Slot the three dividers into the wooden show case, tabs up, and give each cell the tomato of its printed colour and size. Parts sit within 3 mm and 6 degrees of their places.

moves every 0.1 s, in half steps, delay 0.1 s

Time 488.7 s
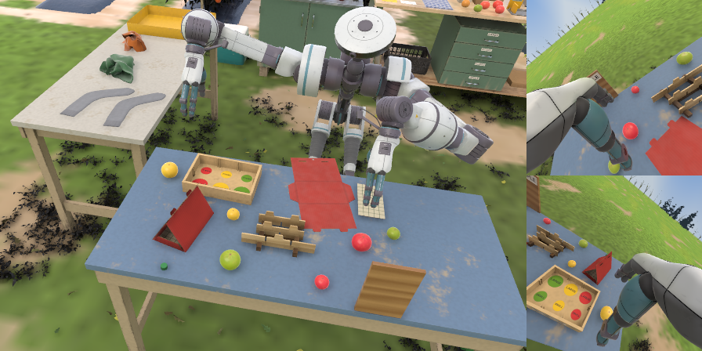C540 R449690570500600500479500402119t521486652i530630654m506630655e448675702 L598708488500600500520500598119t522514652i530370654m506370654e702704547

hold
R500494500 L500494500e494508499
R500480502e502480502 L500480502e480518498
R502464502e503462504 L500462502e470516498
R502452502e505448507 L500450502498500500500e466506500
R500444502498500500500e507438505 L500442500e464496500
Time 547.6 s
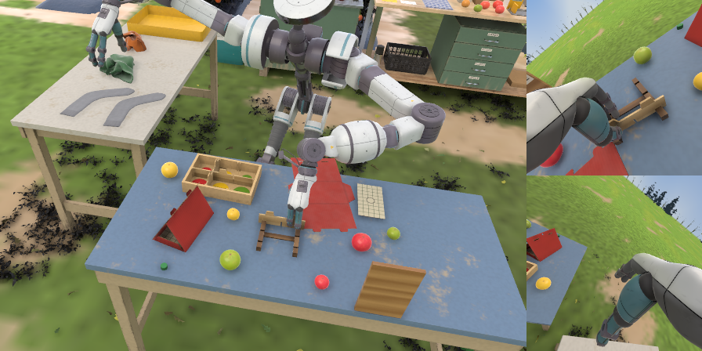C540 R368665604501600500462501408119t521486652i530630654m506630655e394644735 L542754492500600500516500599020t521462653i530422654m505422654e657688554

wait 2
Lt500497500i500502500m500504500
Lt500495500i500504500m500505500
Lm500505500
Lt500496500i500504500m500505500
Lt500497500i500504500m500505500
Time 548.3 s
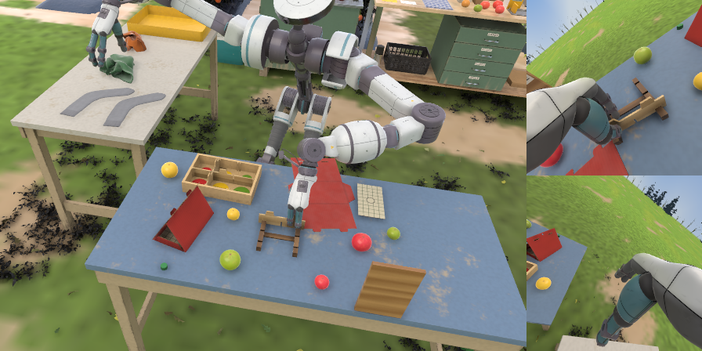C540 R368665604501600500462501408119t521486652i530630654m506630655e394644735 L543754492500600500516500599011t521458653i530426654m505427654e657688554

Lt500497500i500504500m500505500
Lt500496500i500504500m500505500
Li500504500m500505500
Lt500501500i500505500m500501500
Li500505500
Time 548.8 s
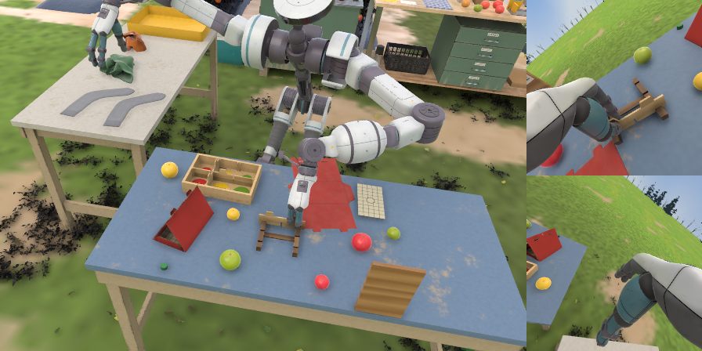C540 R368665604501600500462501408119t521486652i530630654m506630655e394644735 L543754492500600500516500599002t522454653i530431655m505433655e657688554

Lt500494498i500502499m501503498
Lt501487497i499503498m501505498
Lt501483495i499505497m501506498
Li499507497
L500492500t501487496i500508497m500507497
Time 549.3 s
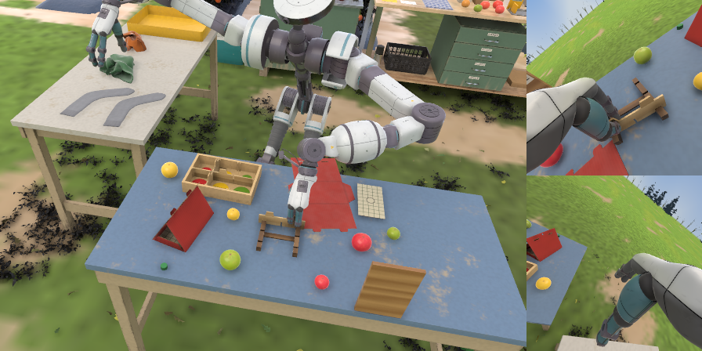C540 R368665604501600500462501408119t521486652i530630654m506630655e394644735 L543754492500600500516500599000t521453653i530433654m506433655e657688554

L498478500
L498460500
L500448500
L495436505500504498500
L484422514500510498500e496466498
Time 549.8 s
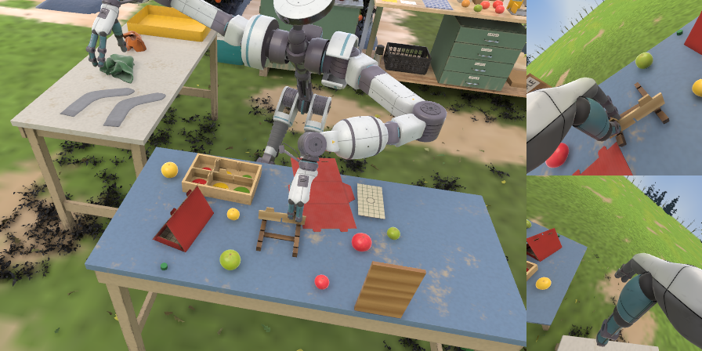C540 R368665604501600500462501408119t521486652i530630654m506630655e394644735 L542747492500600500516500599000t521453653i530433654m505434655e657686554

L467422524498518500500e491466495
L451442536498528500500e491474495
L444470544500536500500e489486495
L445482542500538502500
L447494540500538502500
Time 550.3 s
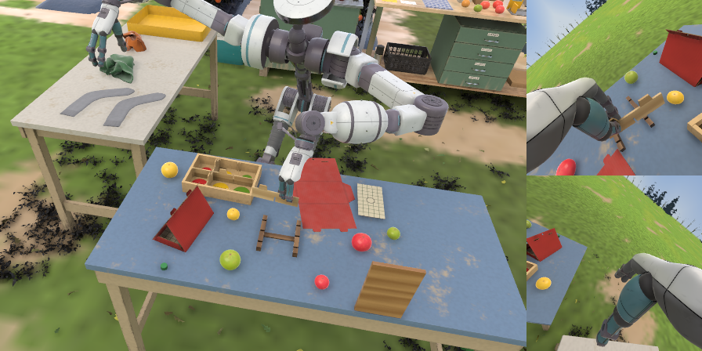C540 R368665604501600500462501408119t521486652i530630654m506630655e394644735 L533730499500600498535501594000t522453653i530433654m505434655e655679553

L451496536500538500500
L453494535500538500500
L455494535500538502500
L455494535500538502500e485496492
L458494533500538502500e483496492
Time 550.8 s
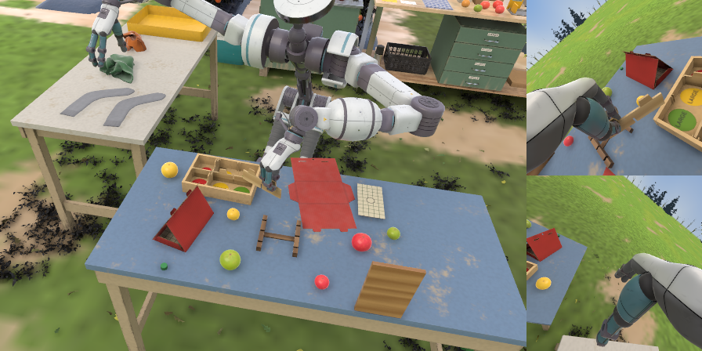C540 R368665604501600500462501408119t521486652i530630654m506630655e394644735 L520728509500600497566502575000t522453653i530433654m505434655e651680551

L458494531500538502500e481502492
L458492531500538502500e479498491
L460498533500538500500
L458494533500538500500
L456494533500538502500
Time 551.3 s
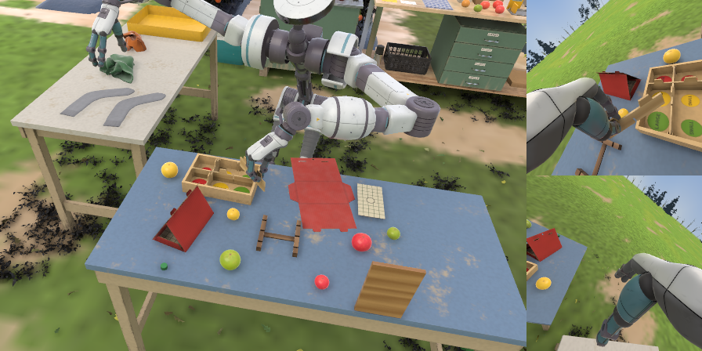C540 R368665604501600500462501408119t521486652i530630654m506630655e394644735 L508727518499600496588503547000t522453653i530433654m505434655e645679548

L454494533500538502500
L455492535500538500500
L453492537500538500500e458500485
L449498538500538502500e452504484
L445504542500538502500e449510486
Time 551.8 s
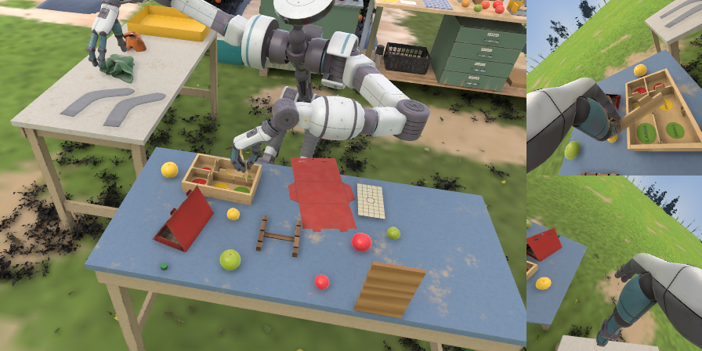C540 R368665604501600501462501408119t521486652i530630654m506630655e394644735 L496725528497600496599503513000t522453653i530433654m505434655e636680545

L449522540500536500500
L458550531500532500500
L475568521500522500500
L489554507500510502500
L500534502
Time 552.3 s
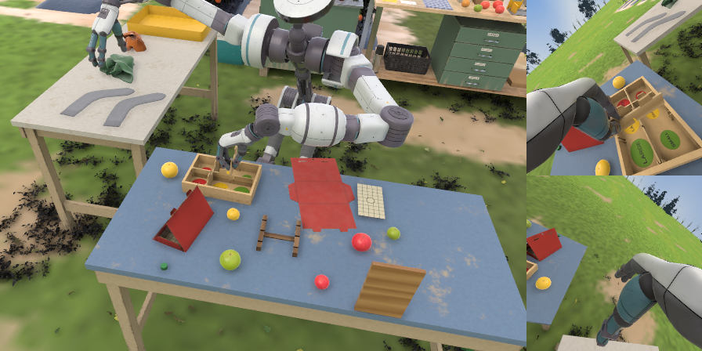C540 R368665604501600500462501408119t521486652i530630654m506630655e394644735 L484734537496600496598503483000t522453653i530433654m505434655e623687542

hold
hold
hold
hold
Lt502487496
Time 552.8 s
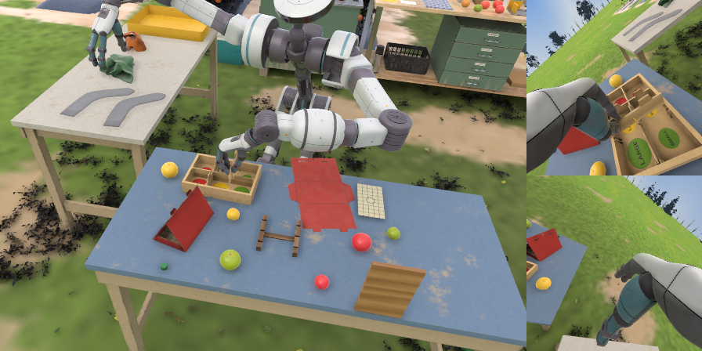C540 R368665604501600500462501408119t521486652i530630654m506630655e394644735 L484738537495600496598504482000t522453653i530433654m505434655e624690542

hold
L500500500
hold
hold
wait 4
L500500500498506500500e496494498
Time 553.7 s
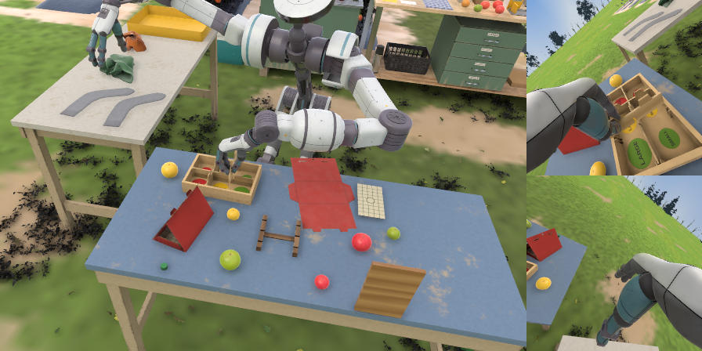C540 R368665604501600500462501408119t521486652i530630654m506630655e394644735 L484738537495600497598504482000t522453653i530433654m505434655e623690542

L500502500498510500500
L500502500498512500500
L500500500498512500500
L500504502498508500500
L500506502
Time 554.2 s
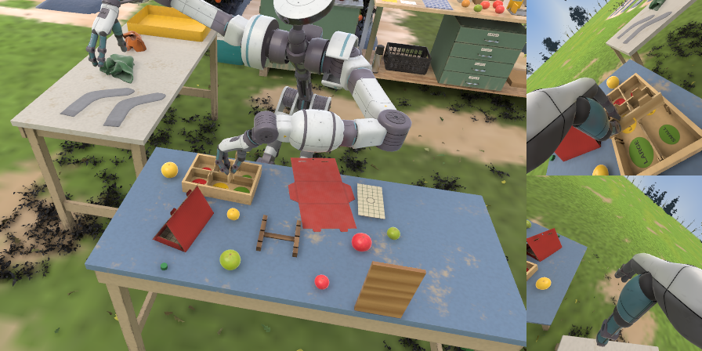C540 R368665604501600500462501408119t521486652i530630654m506630655e394644735 L484738537495600495596504474000t522453653i530433654m505434655e622690542

L500510500
L500514500
L500514502
L502512502
L502510502
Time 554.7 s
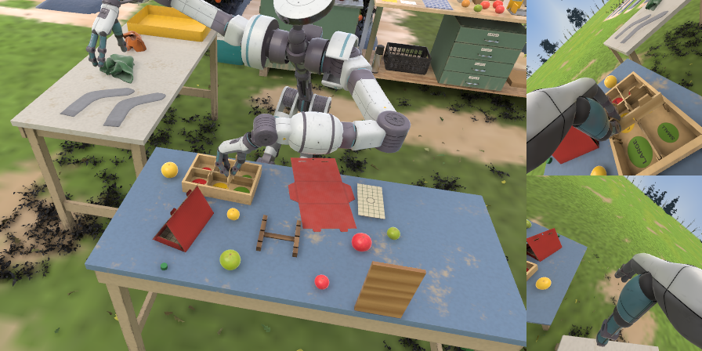C540 R368665604501600500462501408119t521486652i530630654m506630655e394644735 L484742538495600495596503472000t522453653i530433654m505434655e622692542

L500510502
L500514500502500500500
L498518496504500498500
hold
L500504500
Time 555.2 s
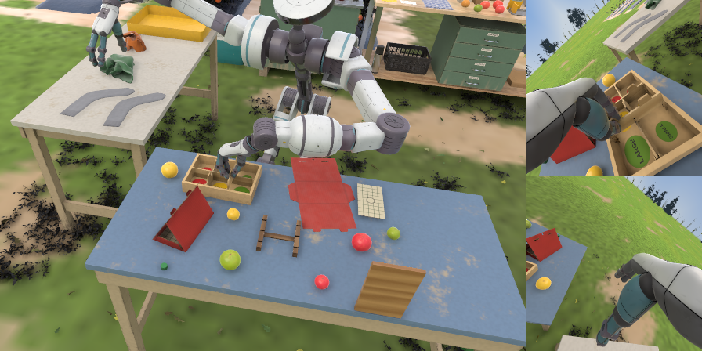C540 R368665604501600500462501408119t521486652i530630654m506630655e394644735 L484745537495600496596503473000t522453653i530433654m505434655e622694542

hold
hold
hold
hold
L498512496504500500500e498502500
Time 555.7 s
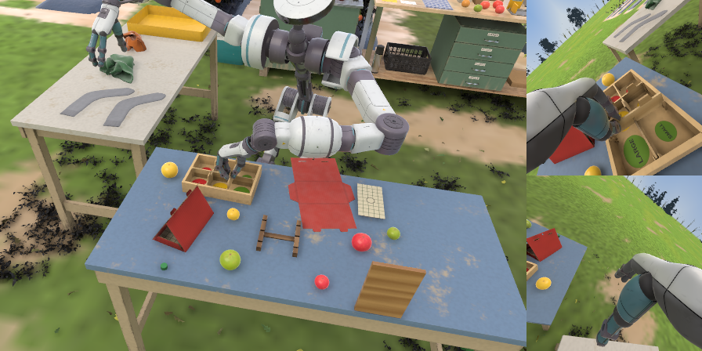C540 R368665604501600500462501408119t521486652i530630654m506630655e394644735 L484745538496600496596503473000t522453653i530433654m505434655e622694542

L497524494506498501500
L497528496506498501500
L498524498502500500500
L500520500
L500520500
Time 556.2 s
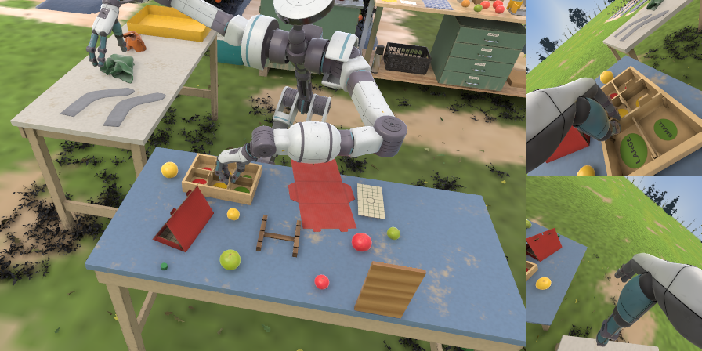C540 R368665604501600500462501408119t521486652i530630654m506630655e394644735 L484751537495600500596504473000t522453653i530433654m505434655e621697542

L500516500
L500512500
hold
hold
L498504500
hold
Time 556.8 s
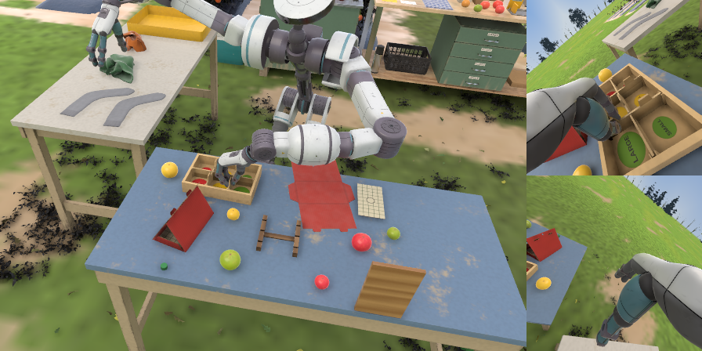C540 R368665604501600500462501408119t521486652i530630654m506630655e394644735 L484754537495600500596504473000t522453653i530433654m505435655e621699542

hold
Lt501493498i500504499m500503499
Lt500501500i500501500m500501500
Li500499500m500499500
hold
Lt500500499i500498500m500498500
Lm500498500
Lt500504500i500495500m500495500
Lt500509500i500492500m500490500
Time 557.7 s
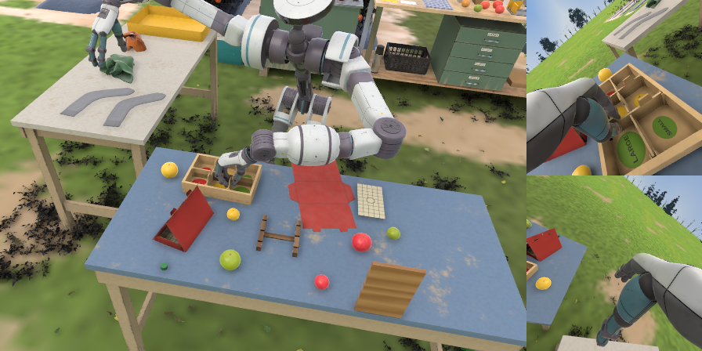C540 R368665604501600500462501408119t521486652i530630654m506630655e394644735 L484754537495600500596504473004t522456653i530431654m505433655e621699542

Li500492500m500490500
Lt500504500
Lt499500500
Lt500499500
Lt500499500
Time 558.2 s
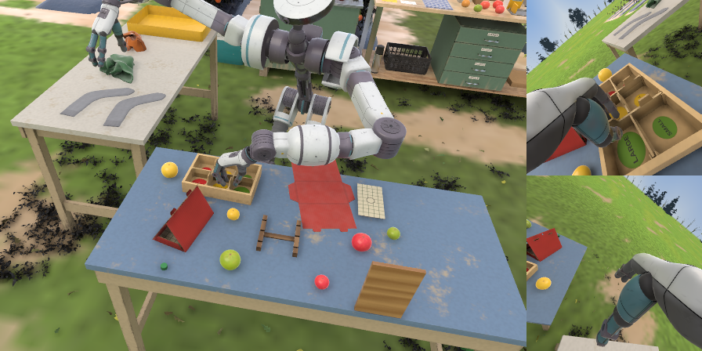C540 R368665604501600500462501408119t521486652i530630654m506630655e394644735 L483754537495600500596504473021t522463653i530422654m505422655e621699542

hold
L500490500
L500474500
L500458500e502478498
L500448500e500466496
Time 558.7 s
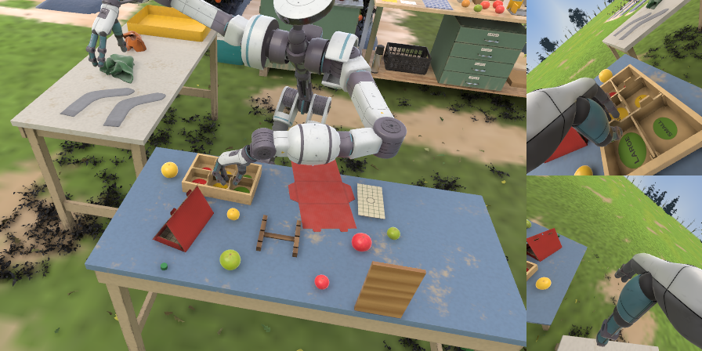C540 R368665604501600500462501408119t521486652i530630654m506630655e394644735 L483752537495600500596504473021t521463653i530422654m505421655e621698542

L500444500
L500448500
L500460498
hold
hold
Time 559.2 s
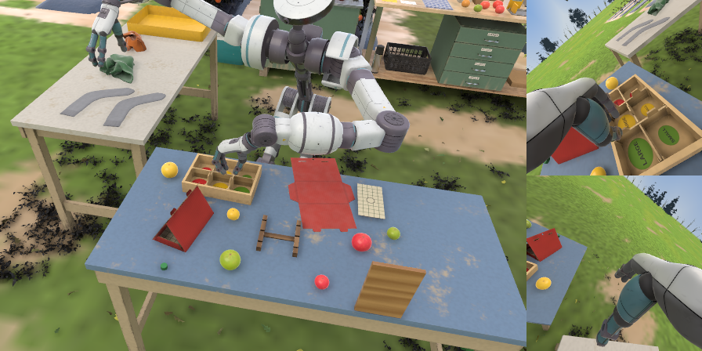C540 R368665604501600500462501408119t521486652i530630654m506630655e394644735 L484738537495600499596504473021t521463653i530422654m505421655e621691542

L500500500
hold
L500500500t500501501i500497501m500501499
Lt499512502i498484503m501509493
Lt499530503i495468503m502522472
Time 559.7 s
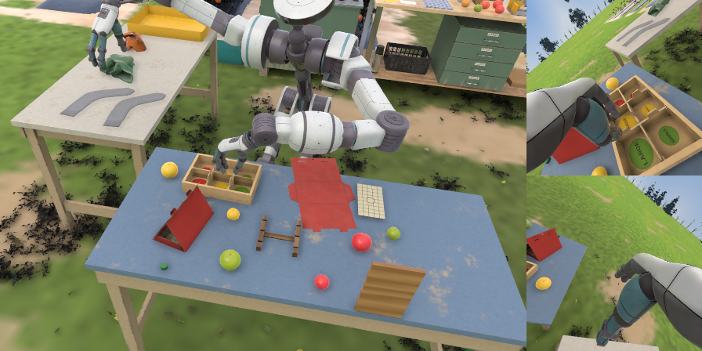C540 R368665604501600500462501408119t521486652i530630654m506630655e394644735 L484738537495600500596504473021t521463653i530422655m505422654e621691542

Lt500543499i494461499m502521454
Lt501536497i493466495m502510453
Lt501523496i496480495m501504472
Lm501502489
Lt500504499m500501494
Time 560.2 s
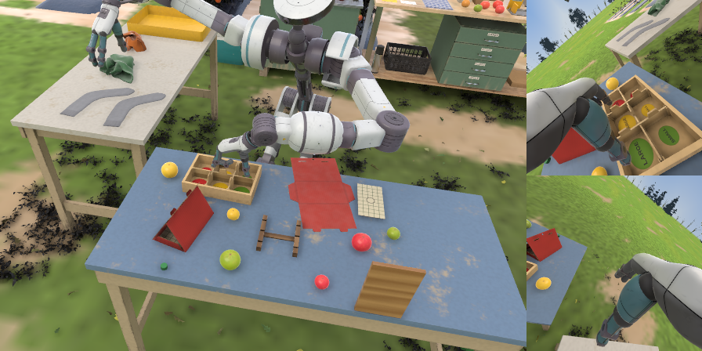C540 R368665604501600500462501408119t521486652i530630654m506630655e394644735 L484738537495600500596504473081t521510653i522373654m508445599e621691542

hold
Lm500499497
hold
hold
L479500508t500498501i499509502
L454502515500502500500t500495501i500512502
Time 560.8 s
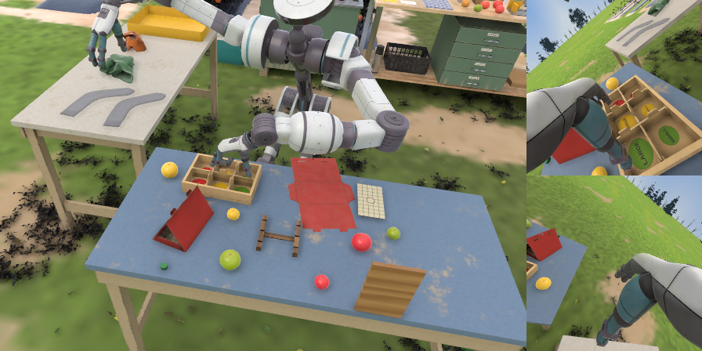C540 R368665604501600500462501408119t521486652i530630654m506630655e394644735 L484738537495600500596504473085t521514652i522371653m508446593e621691542

L429504524502504500500t500491501i500514501e433496490
L412504530502504502500t500489501i500511500
L401504532500506502500t500489501i500504500
L399506534500506502500t500493499i500504500e402508498
L399504534502506502500t500496498i500503500e403504502
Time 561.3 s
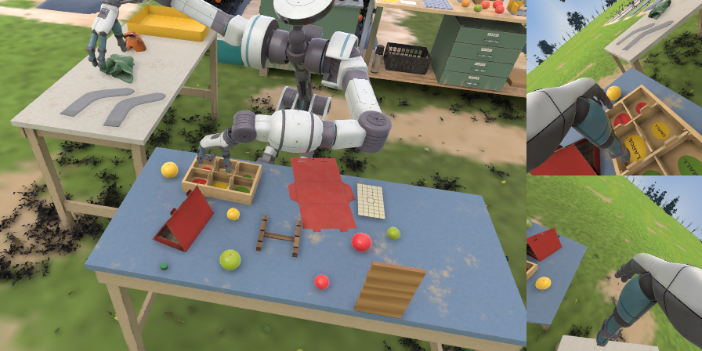C540 R368665604501600501462501408119t521486652i530630654m506630655e394644735 L462739544495600501595505469062t522499654i522388655m508446593e597692540

L401506532502508504500t500498499e405506507
L401514532500508504500t500496500e404512511
L401520532500506504500i500503500e406516515
L405530533502504502500t500493500i500507500m500500498e409520519
L416534528502504502500t500498500i499500500m500500499e419520522
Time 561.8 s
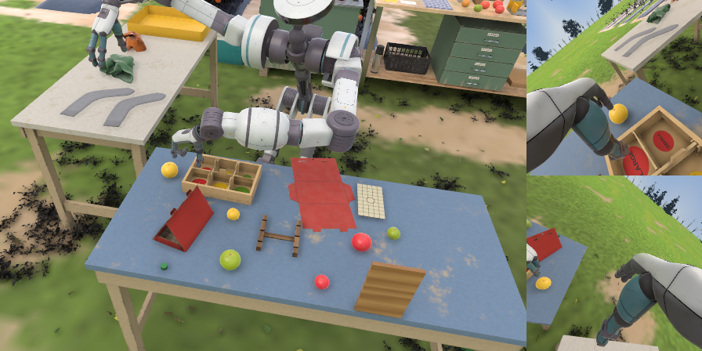C540 R368665604501600501462501408119t521486652i530630654m506630655e394644735 L437742552493600503593507464056t522495653i522392654m508446593e576694542

L433532522i500498500m500500501
L452524516m500500501
L477512509
L494502501498500502500
hold
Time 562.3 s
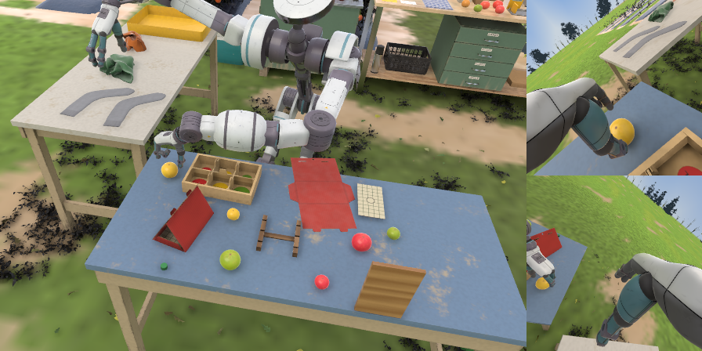C540 R368665604501600501462501408119t521486652i530630654m506630655e394644735 L421749558493600504592508462053t522492653i522392655m508446593e560698547

hold
hold
hold
L500524496
L499544494500500502500
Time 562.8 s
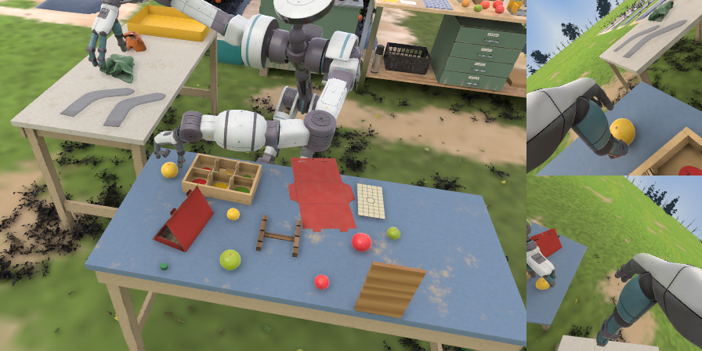C540 R368665604501600500462501408119t521486652i530630654m506630655e394644735 L421749558492600503592508462053t522492653i522392655m508446593e560699547

L498552496
L500542498e500518502
L500526500
L500508500500500500500
hold
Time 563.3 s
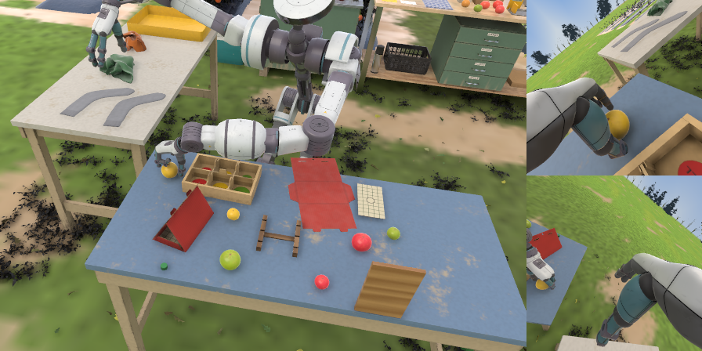C540 R368665604501600500462501408119t521486652i530630654m506630655e394644735 L421759557492600504592509462053t522492653i522392655m508446593e561704548

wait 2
Lt500496500i500504500
Lt500495500i500505500
Lt500495500i500505500
Lt500495500i500505500
Lt500496500i500505500
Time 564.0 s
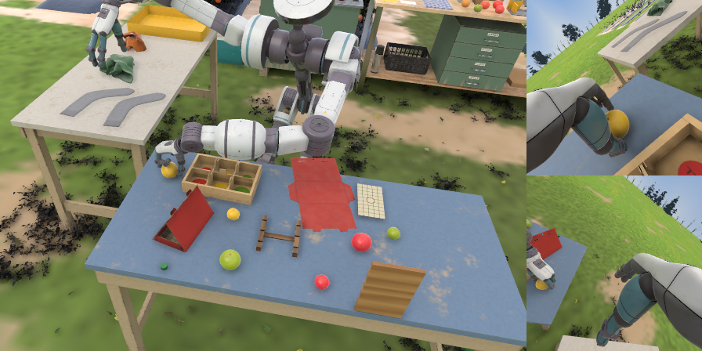C540 R368665604501600500462501408119t521486652i530630654m506630655e394644735 L421759557492600504592509462047t522488653i522397655m508446593e560704548

Lt500496500i500505500
Lt500502500i500505500
Lt500499500i500501500
Lt499495500i500504500m500500498
Lt500490499i501506499m500501496
